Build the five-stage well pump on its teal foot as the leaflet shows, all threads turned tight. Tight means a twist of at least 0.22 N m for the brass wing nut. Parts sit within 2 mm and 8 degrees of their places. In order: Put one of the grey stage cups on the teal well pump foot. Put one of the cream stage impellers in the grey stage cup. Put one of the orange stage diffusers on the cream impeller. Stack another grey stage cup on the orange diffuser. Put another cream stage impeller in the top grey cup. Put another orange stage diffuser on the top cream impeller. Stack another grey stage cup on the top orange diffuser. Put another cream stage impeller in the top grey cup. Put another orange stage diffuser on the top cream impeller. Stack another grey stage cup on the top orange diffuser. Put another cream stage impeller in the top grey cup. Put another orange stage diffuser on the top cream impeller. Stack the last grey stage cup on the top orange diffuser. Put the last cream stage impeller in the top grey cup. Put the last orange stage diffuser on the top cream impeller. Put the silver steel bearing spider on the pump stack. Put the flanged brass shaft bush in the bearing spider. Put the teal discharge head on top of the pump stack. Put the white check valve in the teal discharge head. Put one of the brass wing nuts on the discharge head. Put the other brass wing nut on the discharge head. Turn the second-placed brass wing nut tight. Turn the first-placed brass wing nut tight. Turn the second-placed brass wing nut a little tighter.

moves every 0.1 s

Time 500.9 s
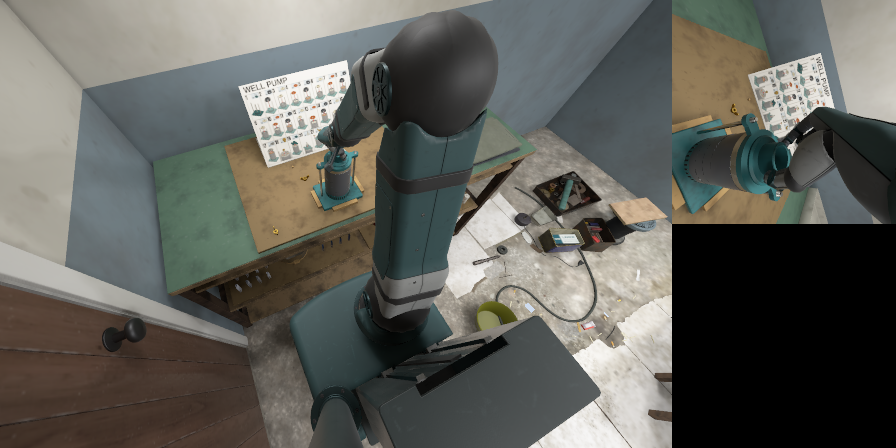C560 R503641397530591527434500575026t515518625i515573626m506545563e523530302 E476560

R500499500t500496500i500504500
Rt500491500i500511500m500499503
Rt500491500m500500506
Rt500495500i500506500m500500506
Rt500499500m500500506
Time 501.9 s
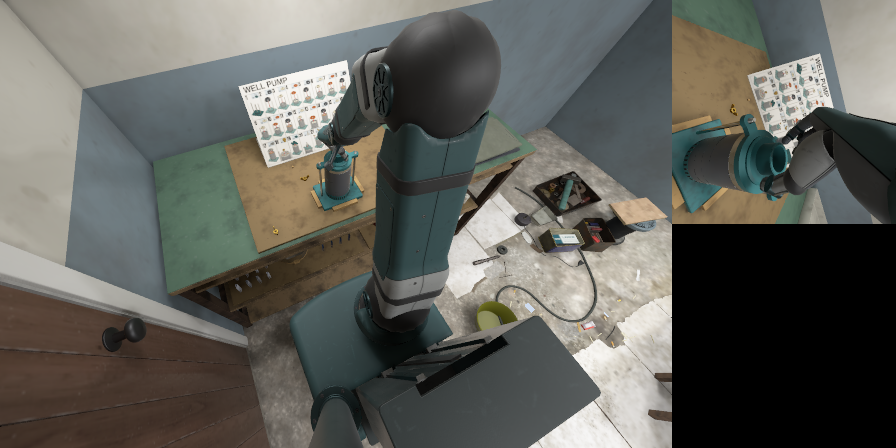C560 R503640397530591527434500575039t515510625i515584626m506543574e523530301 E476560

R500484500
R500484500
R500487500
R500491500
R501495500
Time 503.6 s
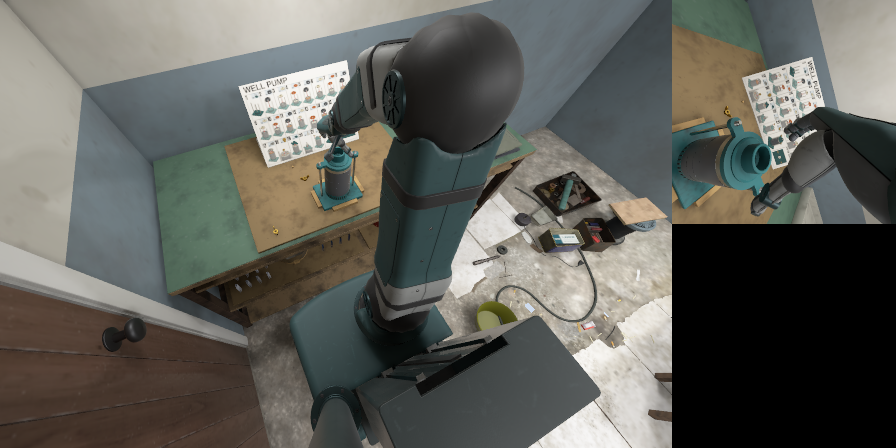C560 R503632397531591527434500575096t515488623i521605624m504602626e525528296 E476560

hold
R500500501t500504501i500494501m500495500
R502501505500502501500t500512501i500485501m500488500
R506503511499505502500t500516501i500485501m500488500
R512506521498509504500t500513500i500488500m500488500
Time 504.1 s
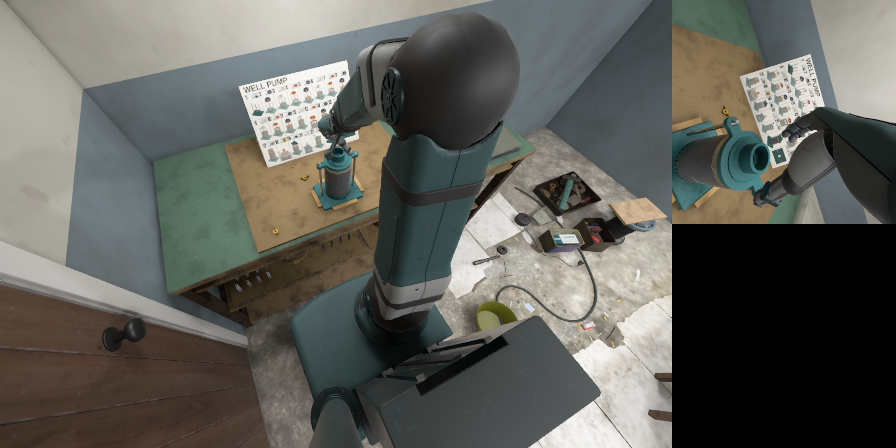C560 R504633399530592526436499577080t515498624i521592626m504595625e524529298 E476560

R517508530497512506500t500512500i500489500m500488500
R520511537497514507500t500513500i500489500m500488500
R522512540497515507500t500514500i500489500m500488500
R520516542497515508500t500512500i500490500m500488500
R517520543497515509500t500504500i500495500m500495500
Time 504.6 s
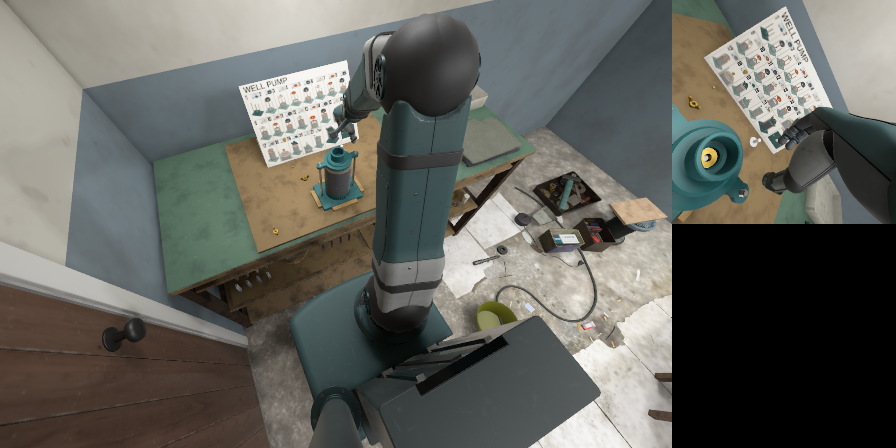C560 R513639417523596513457498590045t515517624i521576626m504577625e525535315 E476560

R511525544498514509500t500502500i500496500m500495500
R505529543498513509500t500502500
R498533540498511508500t500504499i500495499
R493536537498510508500t500502500i500499500
R488538534498509508500
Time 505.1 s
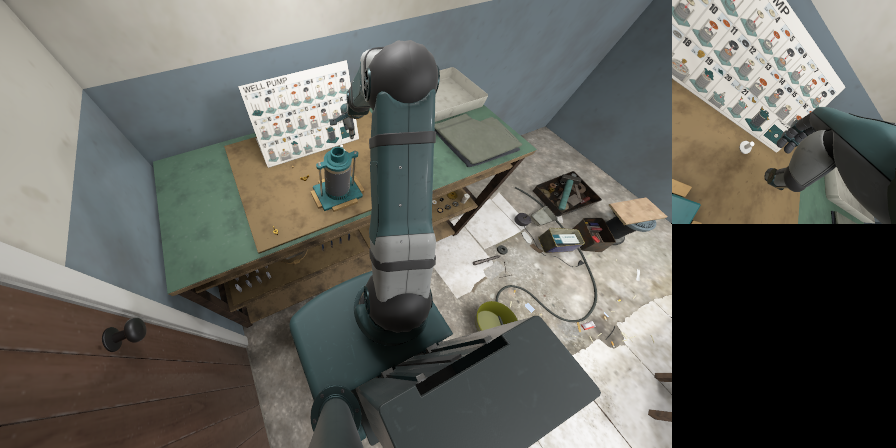C560 R514654437510599504478498598035t515521624i521570625m504572625e524551336 E476560

R485538532498508507500i500502500
R485539528498506506500
R488538523499505505500
R493530514500504503500
R496519506
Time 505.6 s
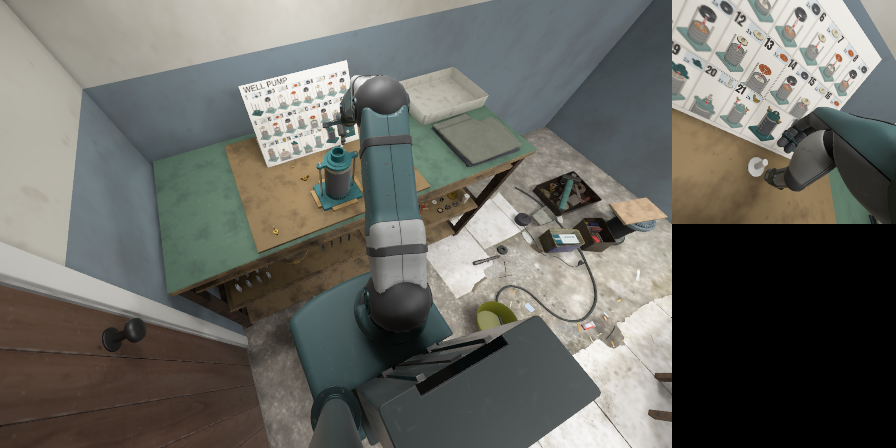C560 R508673450501600499489501599037t515521624i521572625m504572625e522570350 E476560

R498510501
R499506500501500500500
hold
R500501500
hold
hold
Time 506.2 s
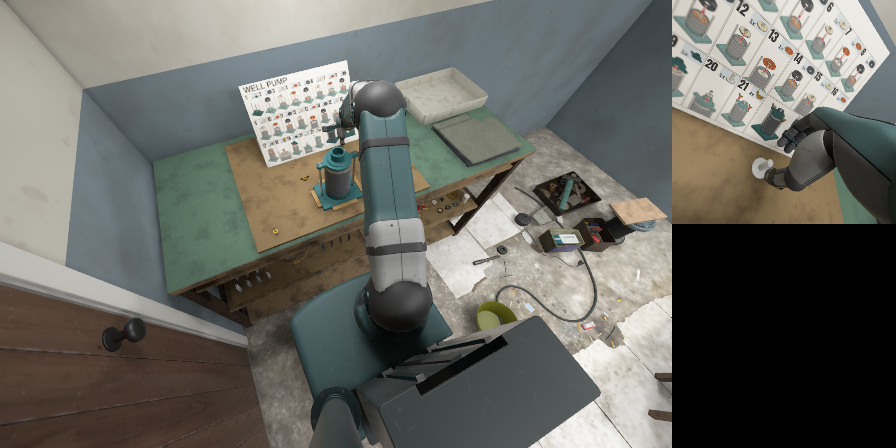C560 R507676451500600500490500599037t515521624i521572625m504572625e521572351 E476560

R500506499t500505500i500496500m500495500
R500511499
R500515500t500505500i500496500
R500514501i500499500m500499500
R500512500t501510498i500494499m500497499
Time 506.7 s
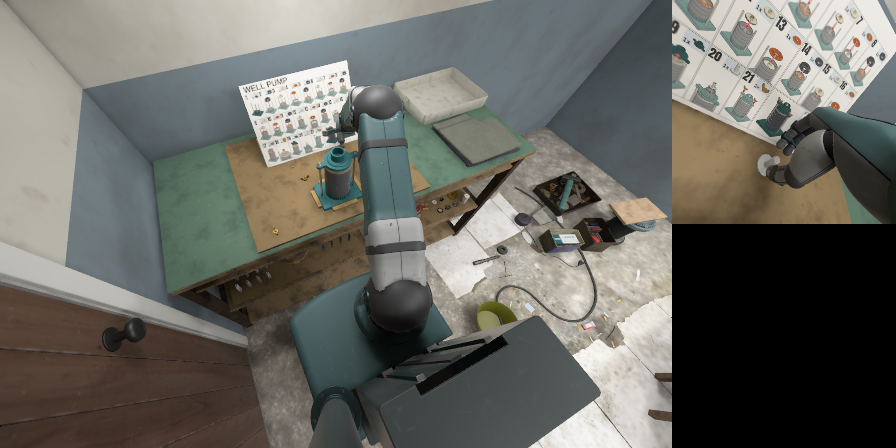C560 R507681451500600500490500599027t515526624i521568625m505568625e521575353 E476560

R500509500t500503500i500498500m500499500
R500505500t501508498i500495499m500497499
Rt499495501i500502501m500501501
hold
Rt499494501
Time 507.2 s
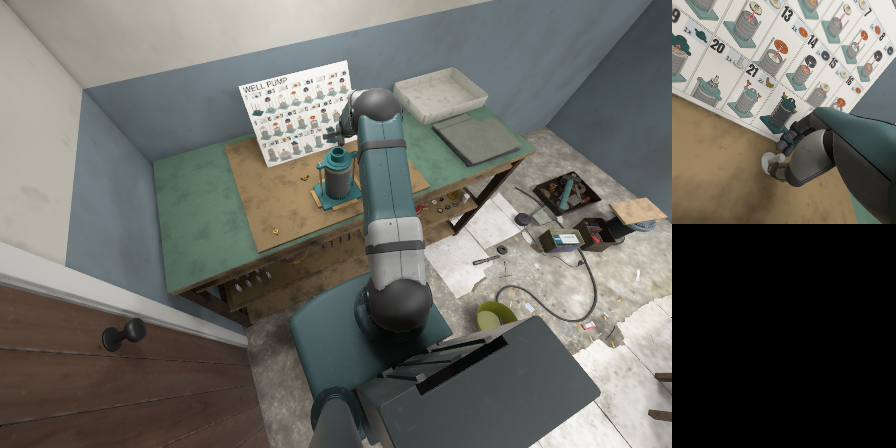C560 R507684451500600500490500599022t515529624i521566625m505566625e521576354 E476560

Rt500504500i500495500m500495500
Rt500505500
Rt500505500i500494500m500494500
Rt500504500i500495500m500494500
Rt500504500i500495500m500494500
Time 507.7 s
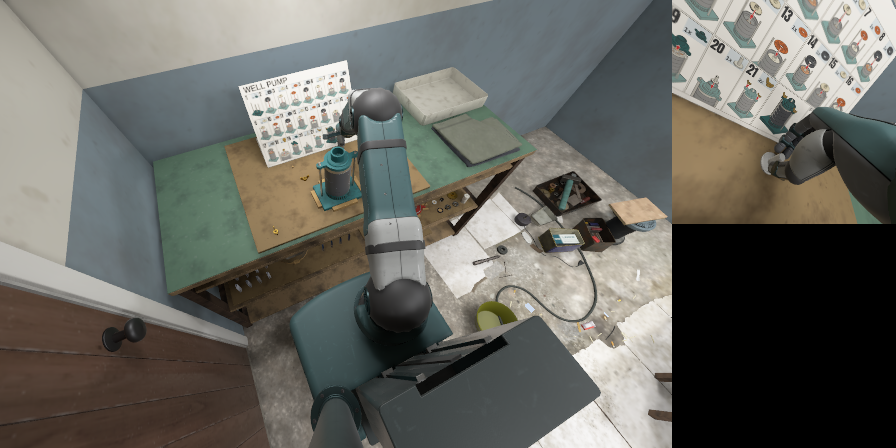C560 R507684451500600500490500599013t515532624i521560626m505560626e521576353 E476560

Ri500494500m500494500
Rt500504500i500494500m500494500
Rt500499500i500494500m500499499
Rt500502499i500498499m500498499
Rt500507498i500497498m500498498
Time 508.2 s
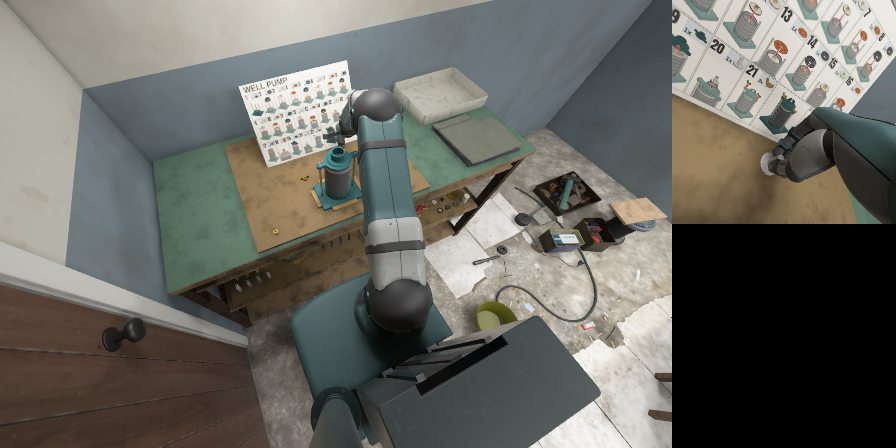C560 R507684451500600500490500599006t515533625i521554626m504555626e521576353 E476560

Ri500499498
Ri500498499
Ri500497499m500497499
Rt500505499
hold
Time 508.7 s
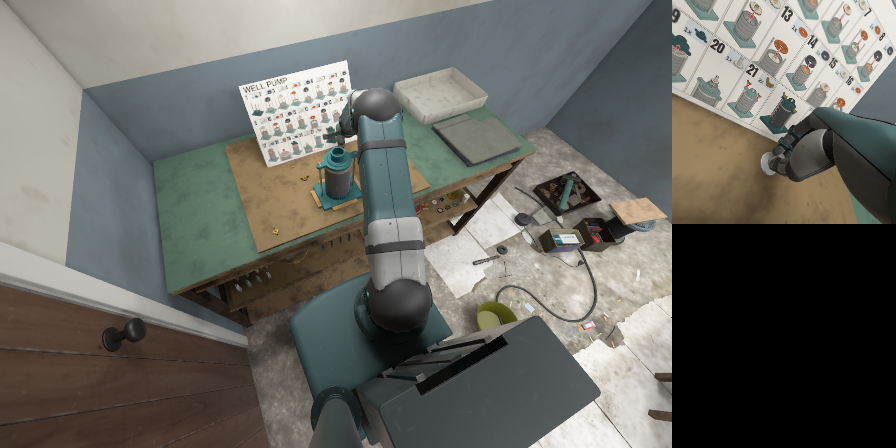C560 R507684451500600500490500599004t515536624i521554625m504556626e521576353 E476560

R500498500
R500491500
R500482498
R499470490
R498460481
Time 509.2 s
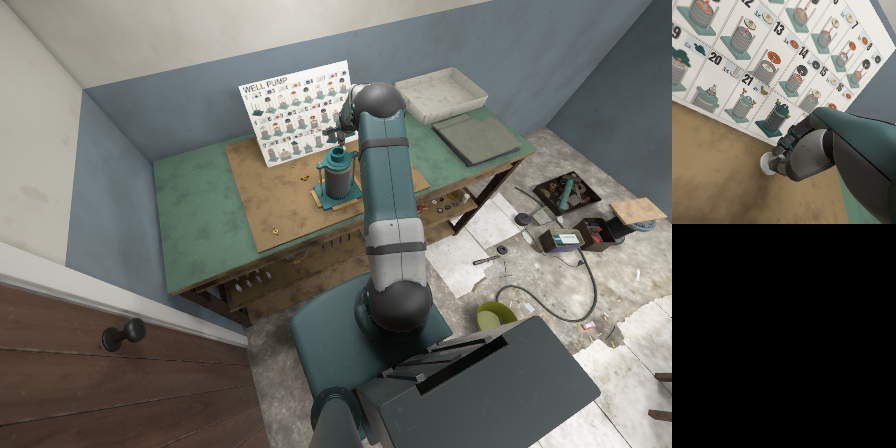C560 R507677449500600500490500599004t515536624i521554625m504555626e521571351 E476560

R498454473500499500500
R498453469
R497454467499499500500t501506498i499497499
R497455467499499500500t501507498i499496499
R497455466499498500500
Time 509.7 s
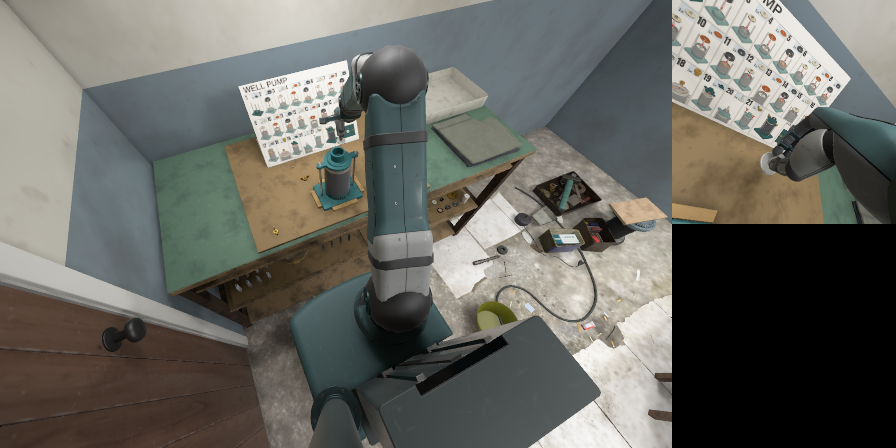C560 R506654434500600501488499599004t516536624i521554625m504555626e522549334 E476560

R497456464m500496498
R497458461499498500500
R496461459499498500500
R496464457499498500500
R496466455499498500500
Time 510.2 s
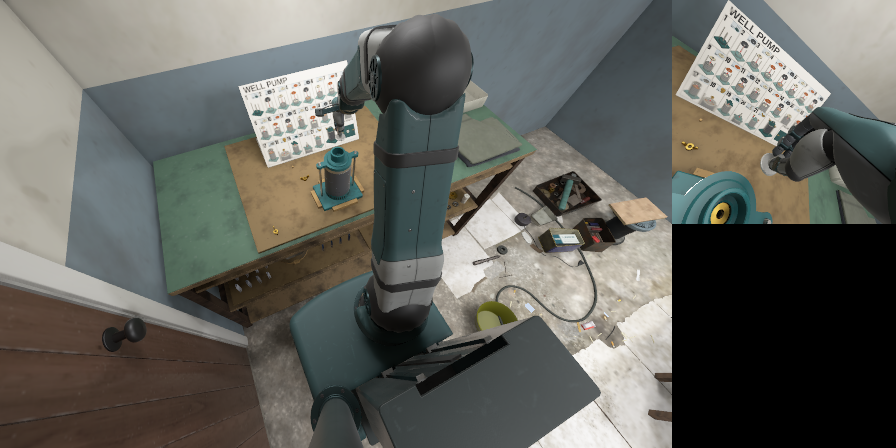C560 R505633414500600501485499599003t516536624i521554625m504555625e524534312 E476560

R496471454499498500500
R496477457499497500500
R497492471
R498505486
R499510497t499506498i500497499
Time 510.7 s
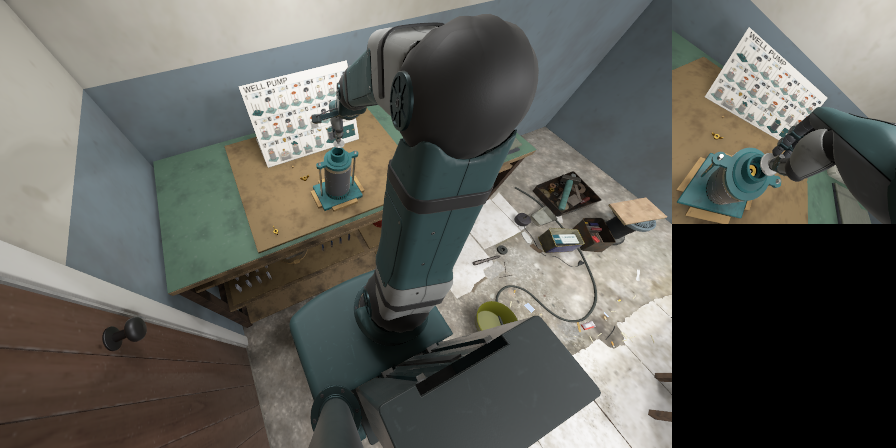C560 R503625397500600501482499598003t516536624i521554625m504555625e526528294 E476560

R499507499t499505498m500497499
hold
hold
R500501501
hold
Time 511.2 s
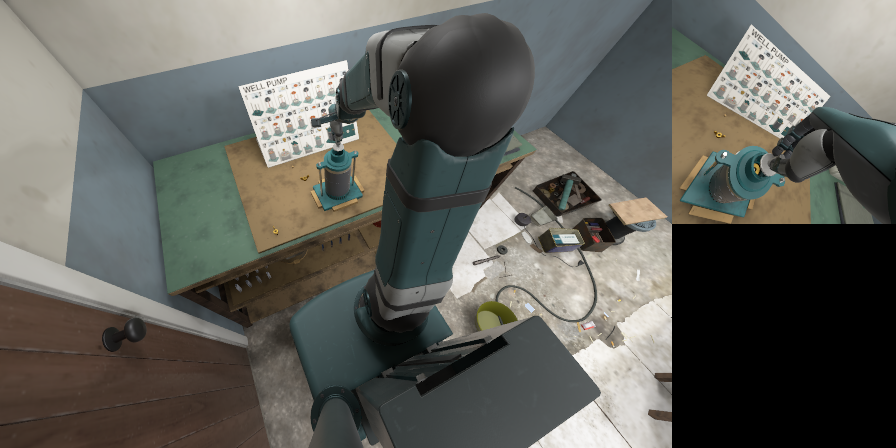C560 R503627396500600500482500598004t515536624i521554625m504555626e526528295 E476560

hold
hold
R500502499502499500500
R500505499504498500500
R500508499505498499500
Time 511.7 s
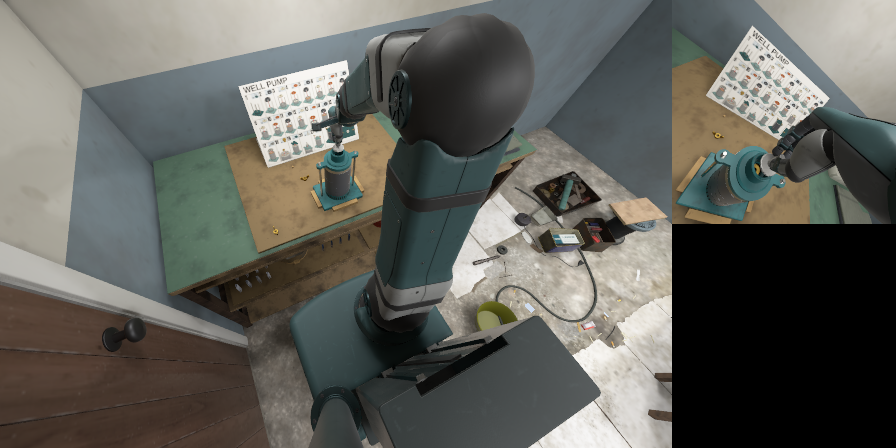C560 R503628396500600504480497598004t515536624i521554625m504555626e526528295 E476560

R500509500504498500500
R500509500503499500500
R500509500
R500510500500500500500
R500510500
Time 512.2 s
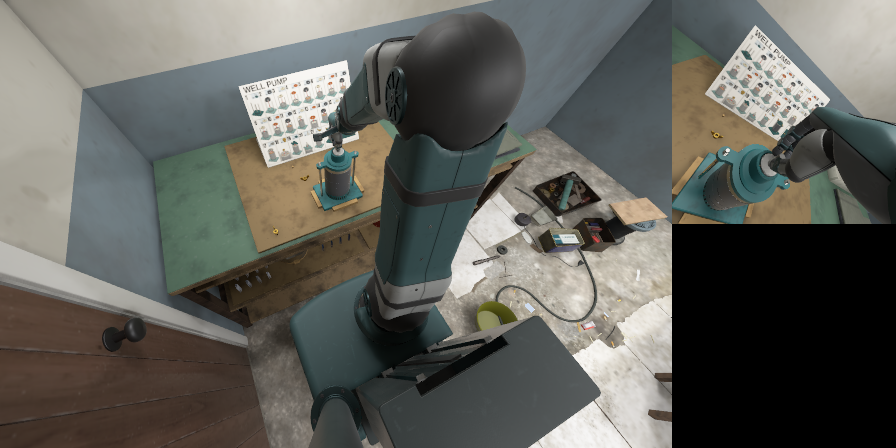C560 R503633397501600507479493598003t515536624i521554625m504555626e525528297 E476560

R500511500
R501511500t500505499
R501510500t500506498i499496498
R502508500i499495498m501497499
R502506500t499507498
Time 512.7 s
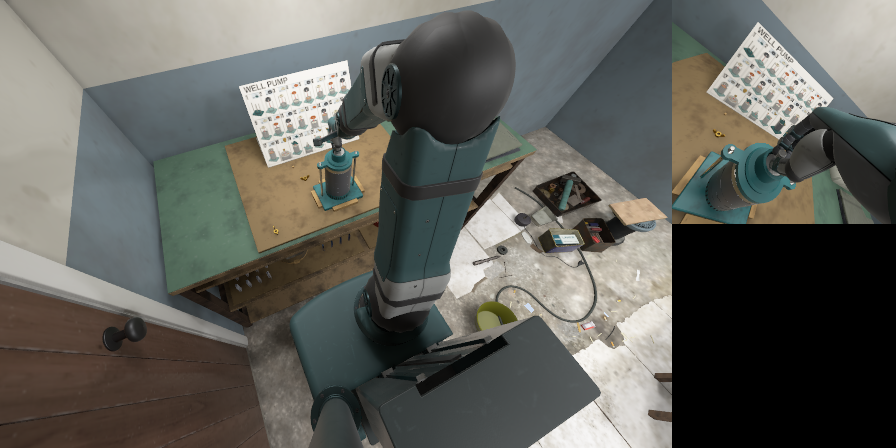C560 R503636397501600507479493598003t516536624i521555625m504554625e525529299 E476560

Rt498506498
R501502500t499505499m500497499
Rt499504499i500496499m500498499
hold
hold
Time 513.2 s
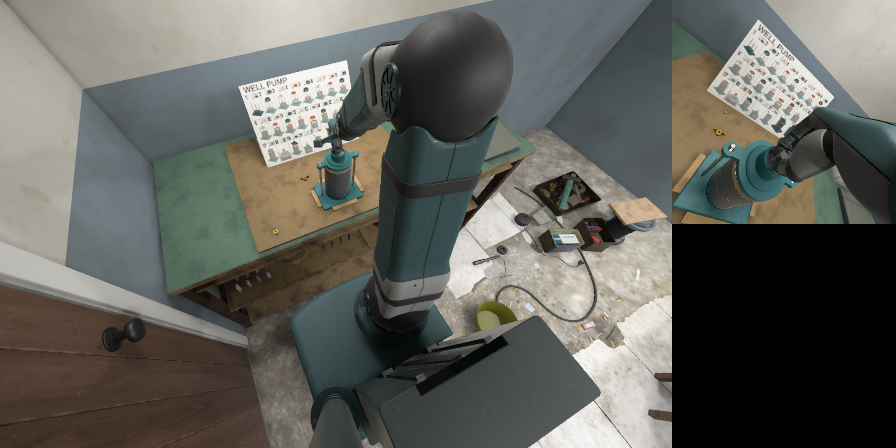C560 R503637396501600507479493598004t515536624i521554626m504555626e525529300 E476560

hold
Rt500503499i499498499m500498499
Rt500501500i500499500m500499500
Rt500498500i500502500m500502500
Rt500496500i500504500m500504500
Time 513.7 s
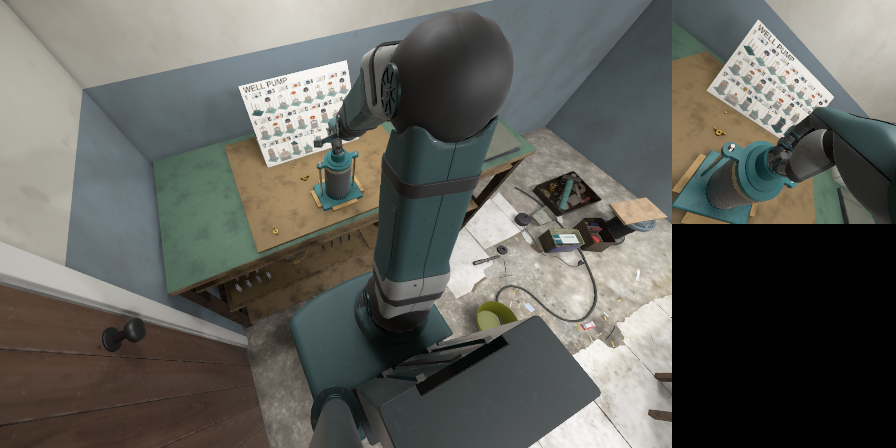C560 R503637396501600507479493598006t515535624i521556626m504556626e525529300 E476560

Rt500495500i500505500m500505500
Rt500496500
Rt500496500i500502500m500502500
hold
Rt500496501
Rt501495501
R500498499
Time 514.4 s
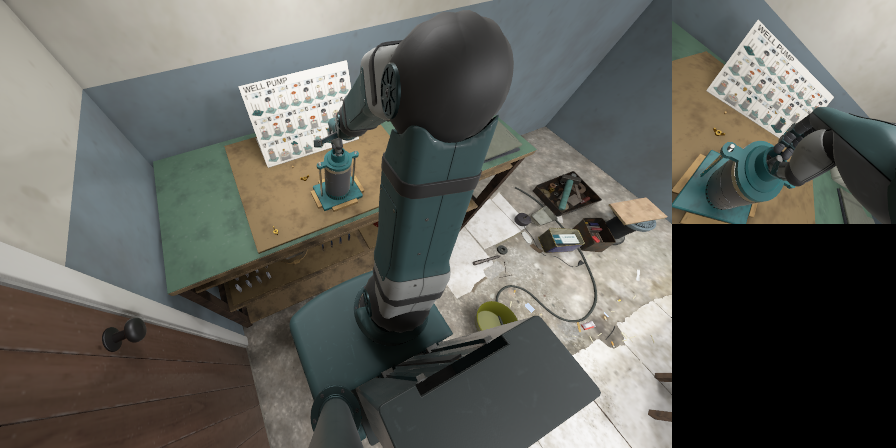C560 R503637396501600507479493598013t515532623i521560626m504560626e525529300 E476560

R500495499t501495501
R500490500
R500485500t500502501i500502500m500502500
R500483500t500504500
R500485500m500501499
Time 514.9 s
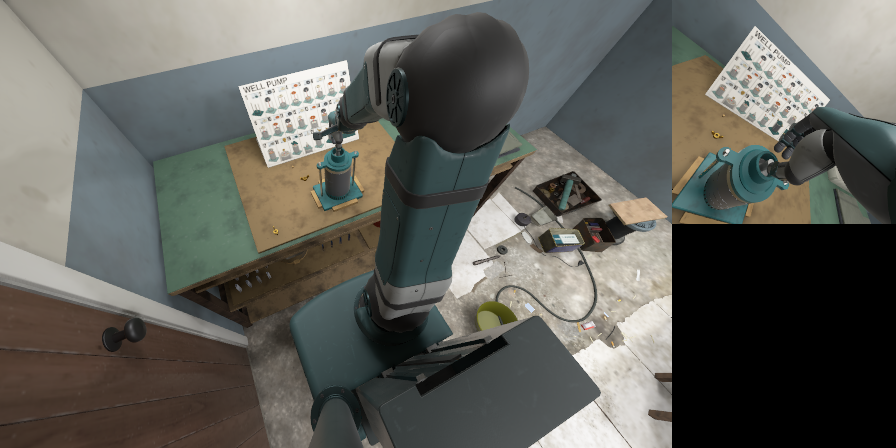C560 R503631396501600507479493598016t516531625i521561626m504562626e525528296 E476560

R500490501
R500494501
hold
hold
R500500500
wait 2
R495502495500499500500t499490500i500510500m500510500
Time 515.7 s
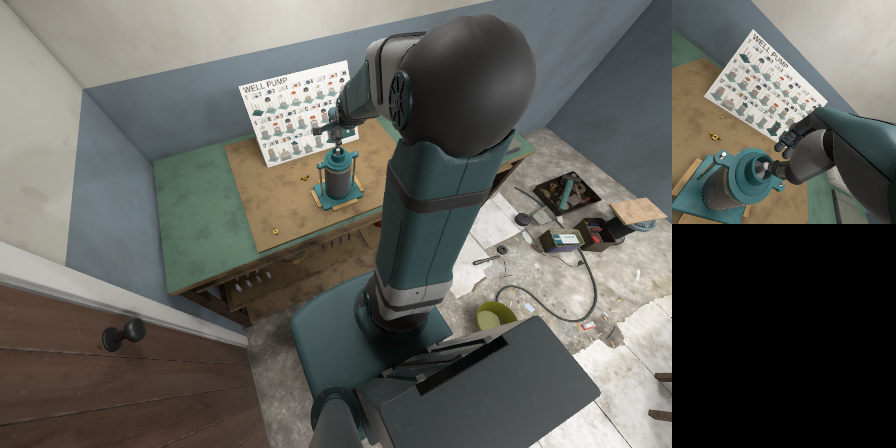C560 R503628397501600507479493598015t516532624i521562626m504561625e526528294 E476560

R489506490500497500500t499483500i500517500m500517500
R479511483499494500500i500516500m500516500
R470515477499492500500t500490500
R465519472499491500500
R463521470498490500500
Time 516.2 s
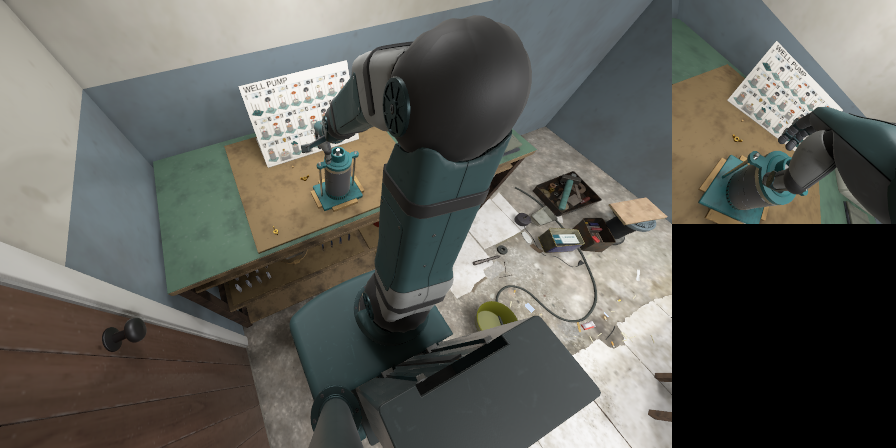C560 R492635387500600506469494595049t515515624i521579626m504579625e524527293 E476560

R462523470498490500500
R462525470498489500500
R463527471499489500500
R464528471499490500500
R464531472499490501500
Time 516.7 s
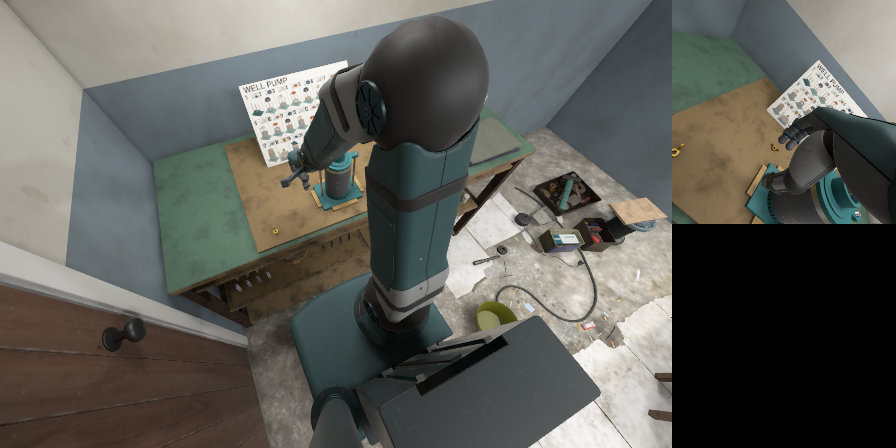C560 R474648373500600503451497587050t515514624i521579626m504579625e518529297 E476560

R465533473498490500500
R467534474498490500500
R468535475499491500500
R469536475499491500500
R469537475499491500500
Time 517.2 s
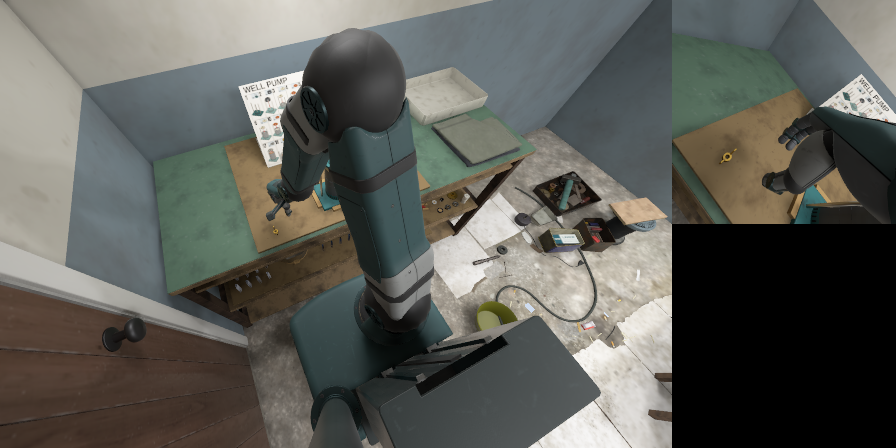C560 R458665360500600501437499578050t515514624i521579626m504579625e505535307 E476560

R473537478499492500500
R478536482499493500500
R486528489
R494518494
R498509498
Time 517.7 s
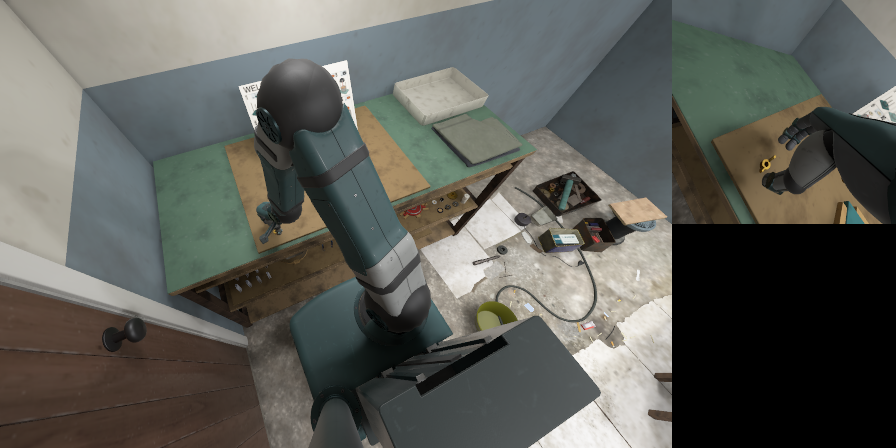C560 R449681352501600500430501571050t515514624i521579626m504579625e492545314 E476560

R499505499
R499503500
hold
hold
hold
R502504505t500506500i500495500m500495500
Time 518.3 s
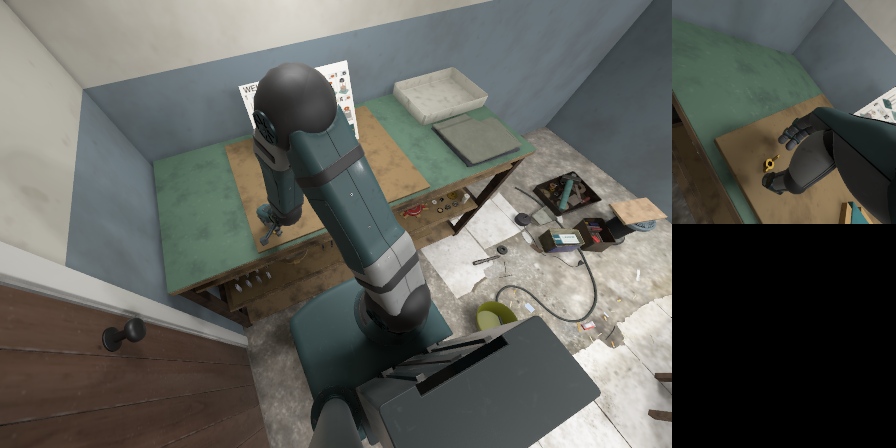C560 R449683352500600500430500571050t515514624i521579626m504579625e490546315 E476560

R503509509501502500500
R503513509t500506500i500494500
R502514506500502500500t500505500i500494500m500495500
R500512502500501500500t500501500i500498500m500499500
R498509498500499500500t501508499i500494499m500497500
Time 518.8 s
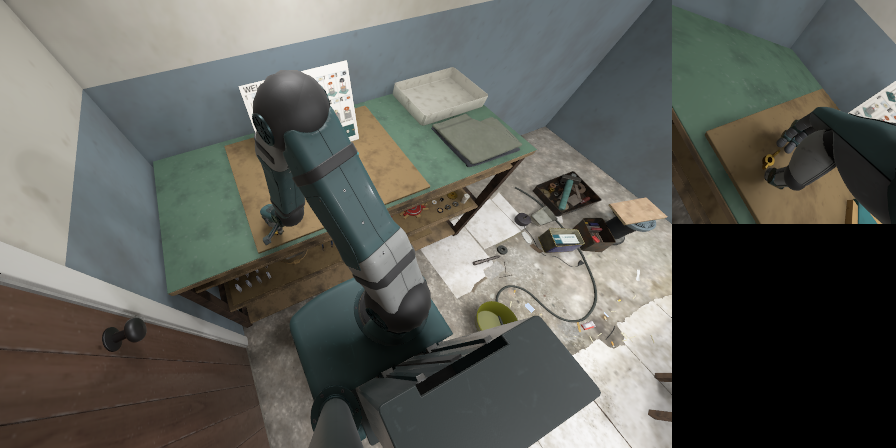C560 R449689355500600500432500573035t515522624i521571626m504572625e488551320 E476560

R495505495500498500500t500502500i500498500m500498500
R493501493500498500500t501508499i500493499m500497500
R492500493500497500500t500499500i500501500m501500500
R491500495500497500500t500498500m500499500
R490500497500498500500
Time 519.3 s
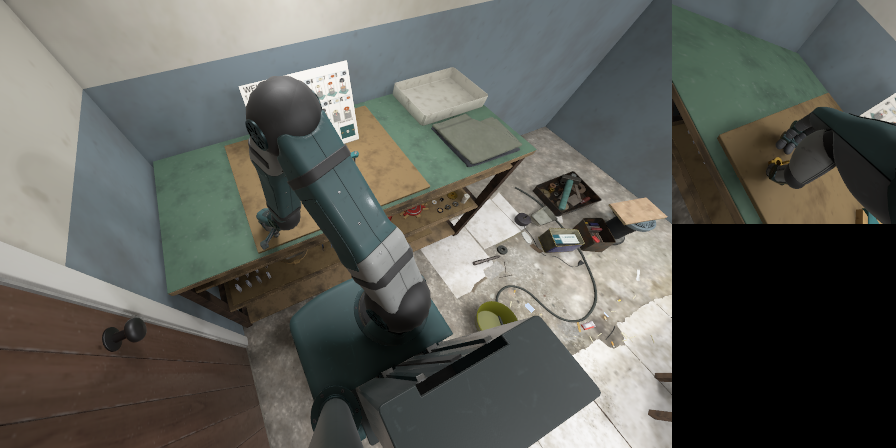C560 R446690353500600500429500570029t515526624i521568625m504570625e485552319 E476560

R489500499500498500500
R490500499
R493500500500499500500
R500500500
R507501500500501500500
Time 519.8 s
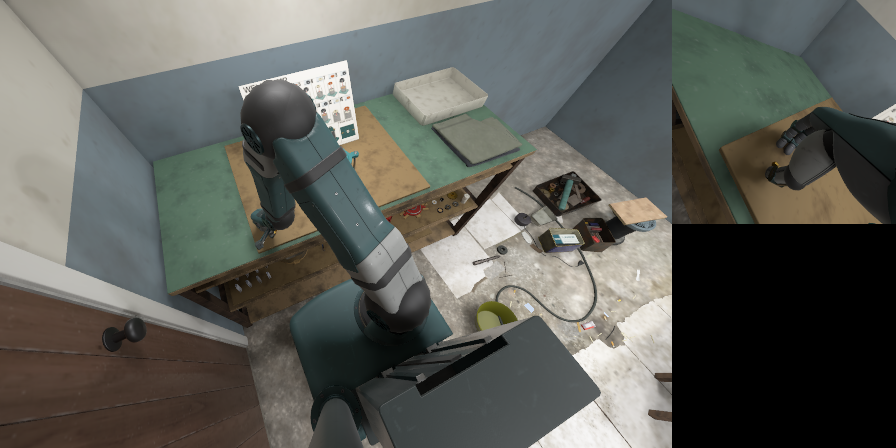C560 R443690352500600500427500568031t515524624i521570625m504569625e484553319 E476560

R512501499500502500500
R512501499500502500500
R508500499
R503500500
hold
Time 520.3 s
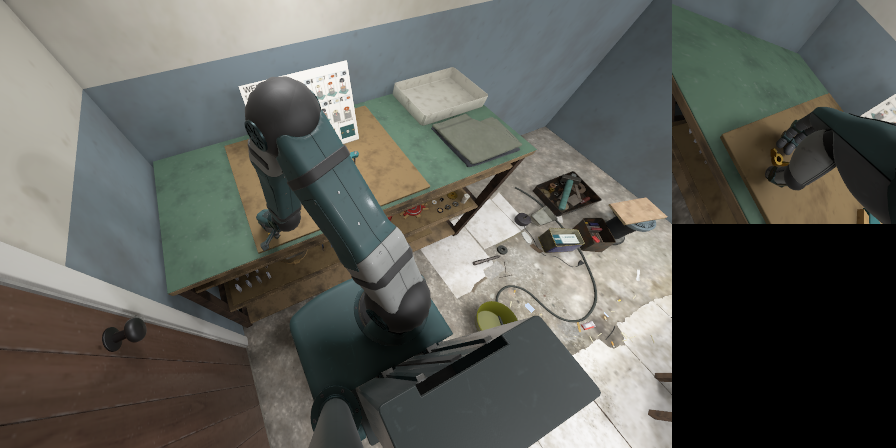C560 R447690352500600500429500570031t515524624i521570625m504569625e485552319 E476560

hold
Rt500504500i500496500m500496500
hold
Rt500504500i500496500m500495500
Rt500504500i500495500m500495500
Rm500496500
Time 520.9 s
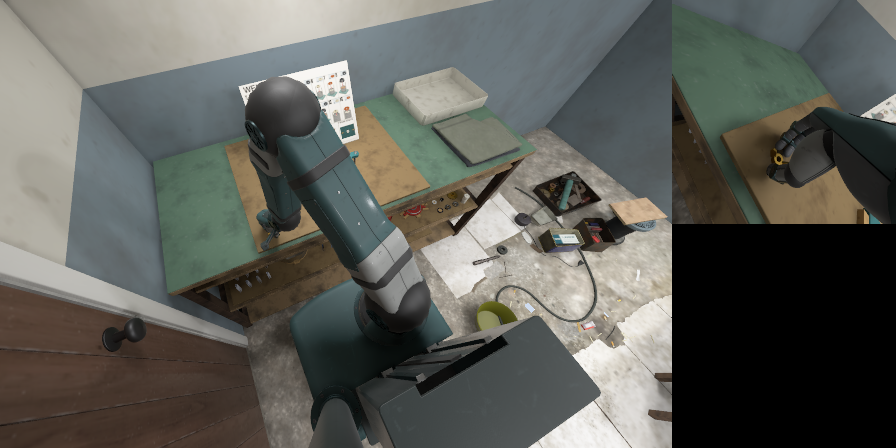C560 R447690352500600500429500570022t515528624i521566625m504564625e485552319 E476560

Rt500503500i500495500m500495500
Rt500503500i500495500m500495500
Rt500503500i500495500m500495500
Rt500504500i500494500m500495500
Rt499504500i500494500m500495500
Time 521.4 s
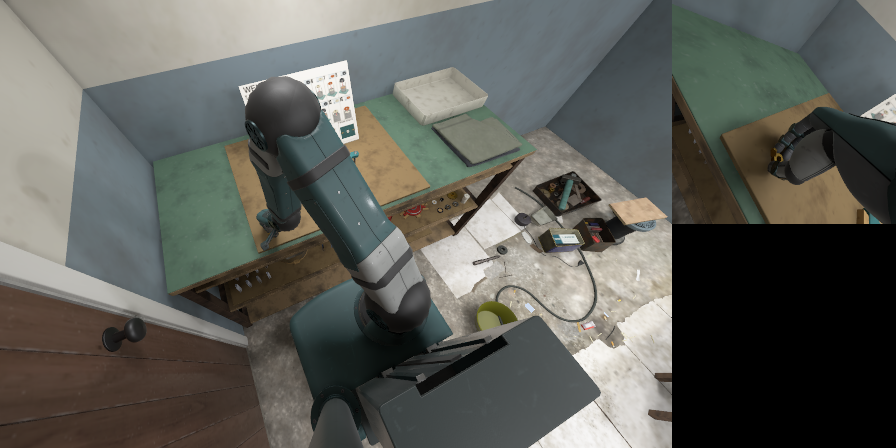C560 R447690352500600500429500570011t516532624i521560626m504557625e485552319 E476560

Rt499499500i500493499m501500500
Ri500492499m500501500
Rt500504499i499497499m500498499
Rt501510498i499497499m500496499
Rt501512497i499497498
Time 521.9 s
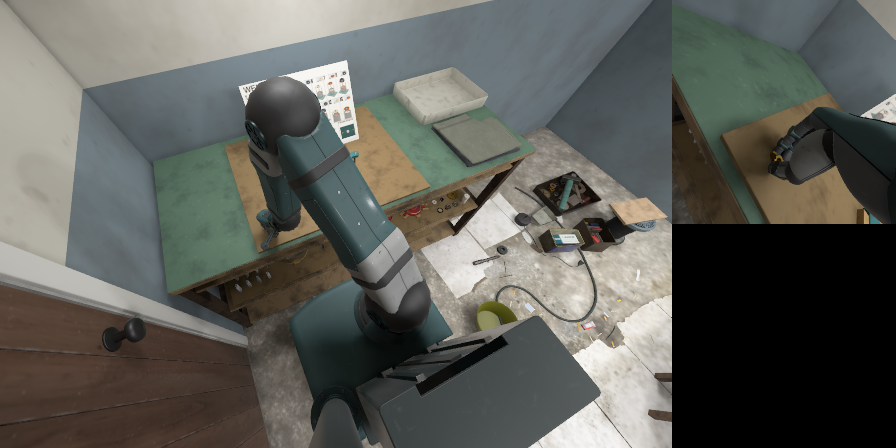C560 R447690352500600500429500570008t515532624i521555626m504556626e485552319 E476560

Rt501508498i500498499
hold
Ri500497499
hold
R500496500
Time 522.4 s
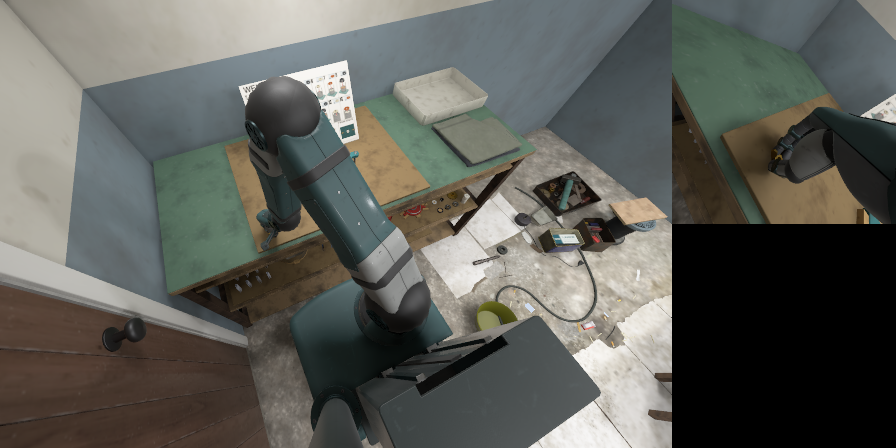C560 R447690352500600500429500570007t516533624i521555626m504556626e485552319 E476560

R500489500
R507479503500502500500
R519471508500505500500
R531467513500508500500
R539468516500511500500
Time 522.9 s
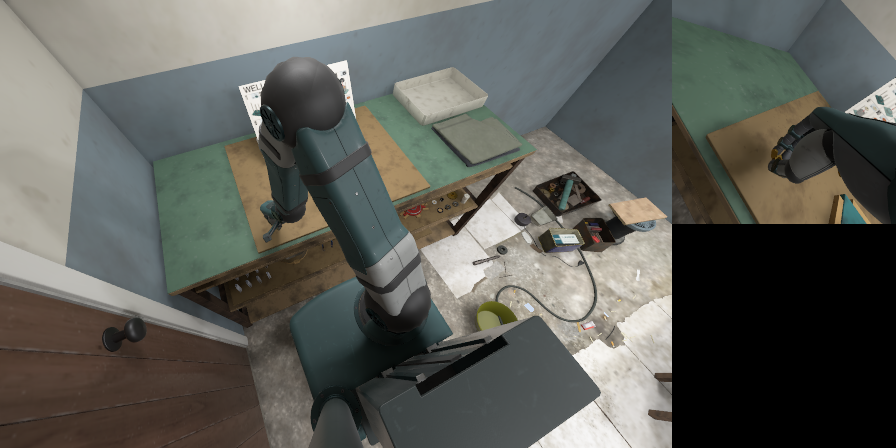C560 R453679355500600500433500574007t516534624i521555626m504557626e495543314 E476560

R543469517500512500500t499506498m500495498
R545470518500512500500t499507498i499496499
R545470519500512499500t499508498
R545471519500513499500
R546471519500513500500
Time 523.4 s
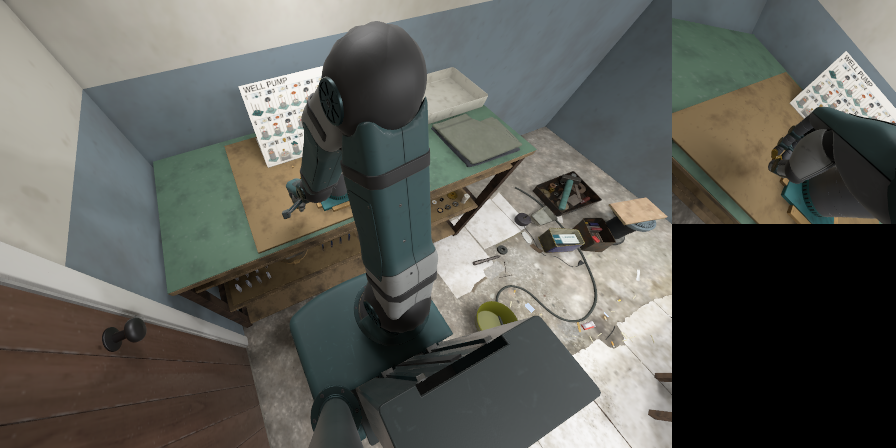C560 R475664363500600500451500587007t516534624i521555626m504556626e512533305 E476560

R546470519500513500500
R547470519500513499500
R547470519500513499500
R547470519500513499500
R546470519500513499500
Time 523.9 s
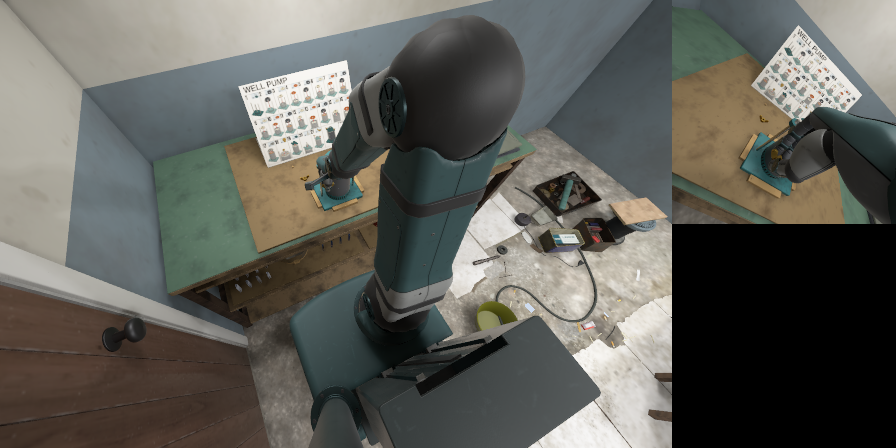C560 R497648372500600500472500596007t516534624i521555626m504556626e524527292 E476560

R545470522500513499500
R543471527500512499500
R536476535500510499500
R526481544500507500500
R516489550500505500500
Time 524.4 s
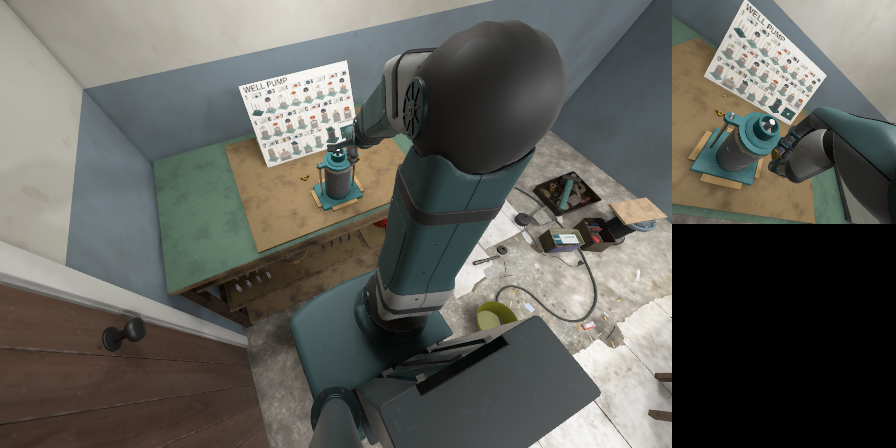C560 R515635388500600500491500600007t516534624i521555626m504556626e528527291 E476560

R509497551
R504505540m501494497
R502510522501500500500
R501511507
R501507501t498505499i500498499m500495498
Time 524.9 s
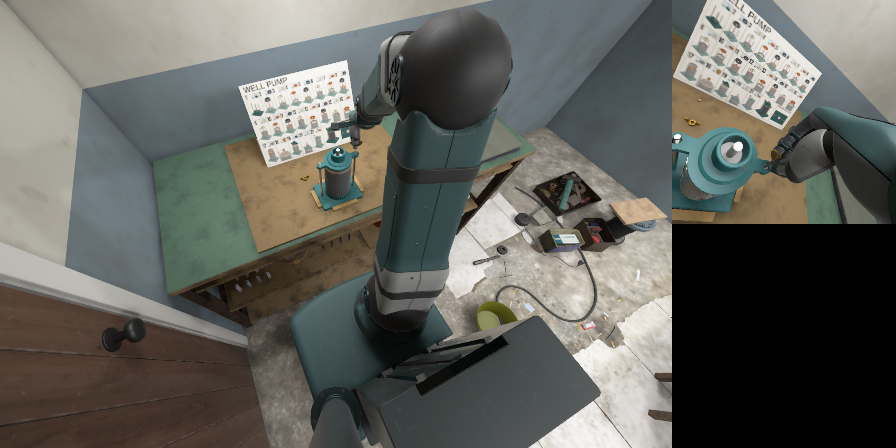C560 R517637404500600500493500600007t516534624i521555626m504556626e527531305 E476560

R500504500
R500502501m500496498
R500501500t499507498
hold
hold
